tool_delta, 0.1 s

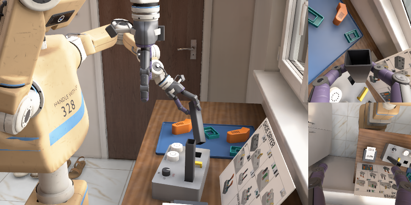R -19 263 762, 0 100 0, 5 0 100, 126, tips 0 -74 146, 0 74 147. L 160 563 1302, 71 69 -15, 50 -64 -58, 33, tips 0 24 145, 0 -26 146. Base. Camera 1626, 0 38 93, 100 1 0

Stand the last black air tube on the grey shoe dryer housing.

R500500500500500500500 L485526493497500538485t500473488i500541480 B500500500
